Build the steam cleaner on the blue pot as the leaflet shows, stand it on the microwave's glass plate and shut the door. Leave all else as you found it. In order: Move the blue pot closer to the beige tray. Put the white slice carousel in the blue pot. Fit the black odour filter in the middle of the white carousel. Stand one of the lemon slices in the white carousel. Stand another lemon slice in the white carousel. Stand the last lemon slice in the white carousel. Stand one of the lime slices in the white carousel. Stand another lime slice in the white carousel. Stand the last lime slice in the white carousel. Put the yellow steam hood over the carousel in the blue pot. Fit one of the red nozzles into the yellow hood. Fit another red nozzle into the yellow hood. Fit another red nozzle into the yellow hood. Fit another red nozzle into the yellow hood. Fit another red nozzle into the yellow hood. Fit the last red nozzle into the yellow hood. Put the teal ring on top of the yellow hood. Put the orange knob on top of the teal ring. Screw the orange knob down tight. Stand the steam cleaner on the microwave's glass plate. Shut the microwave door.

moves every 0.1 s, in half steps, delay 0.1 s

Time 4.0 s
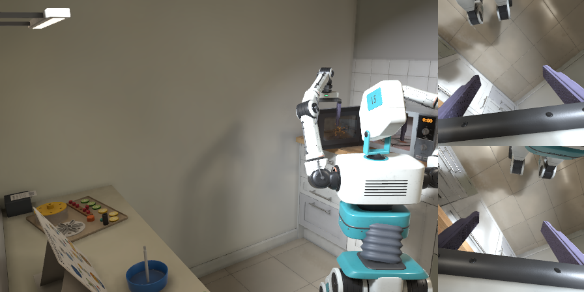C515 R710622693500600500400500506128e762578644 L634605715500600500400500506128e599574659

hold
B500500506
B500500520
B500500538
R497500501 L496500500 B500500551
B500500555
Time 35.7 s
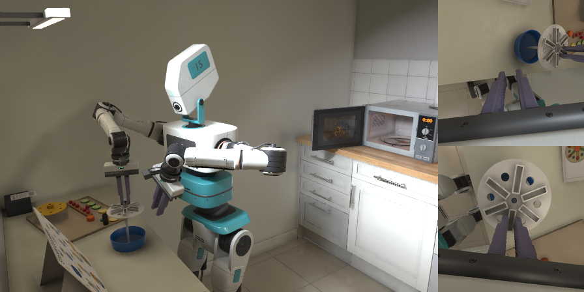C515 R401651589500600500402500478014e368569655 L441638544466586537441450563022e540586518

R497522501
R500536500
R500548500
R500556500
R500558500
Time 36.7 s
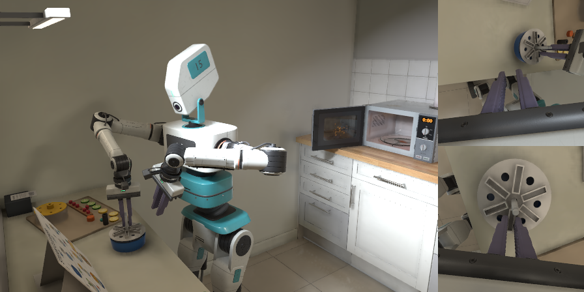C515 R400676589500600500402500478014e365579649 L441638544466587537441450563022e540586518

R500512500
hold
hold
R500502500500500500514
hold
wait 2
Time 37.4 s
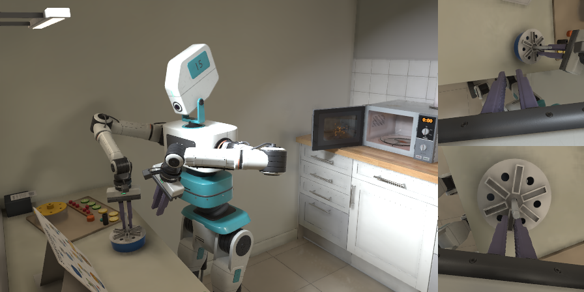C515 R400678589500600500402500478020e365581648 L441638544466586537441450563022e540586518

hold
R500500500
R500498500
R500484500
R495468504500500500512
R476466523500506500500
R456474543500510500500
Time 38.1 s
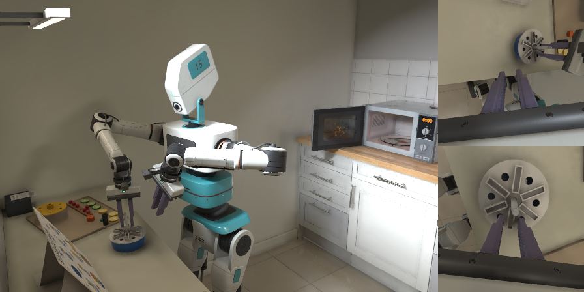C515 R400675589500600500403500478028e365579650 L441638544466586537441450563022e540586518

R437486562500514500500
R425496573502516501500e480500594
R423500576502518501500e486502600
R423502576500518500500e492510597
R421502575500518500500
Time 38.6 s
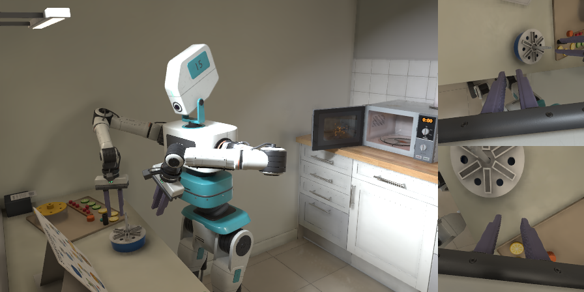C515 R382671606500600499400500491040e360578673 L441638544466586537441450563022e540586518

R425504573502516501500
R450514551503510499500
R476520523502506501500
R491514506
hold
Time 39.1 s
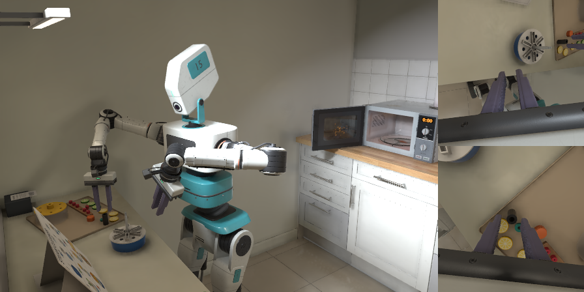C515 R366674621500600499400500504040e360583693 L441638545466586537441450563022e540586518

hold
R500508500
R501518498
R501528498
R499532497
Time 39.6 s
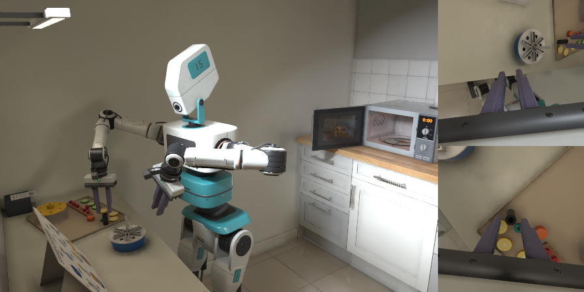C515 R366676621500600500400500504040e359584692 L441638544466587537441450563022e540586518

R498530499e494522494
R500526500e494526501
R500520500e496520502
R500512500e498514503
hold
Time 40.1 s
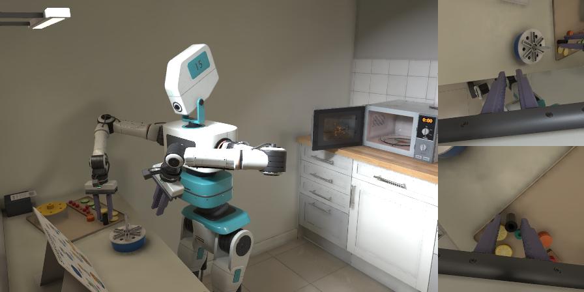C515 R366684621500600500400500504040e358590691 L441638544466587537441450563022e539586518

R500502500
hold
R500500500500500500496
hold
hold
R500500500500500500496
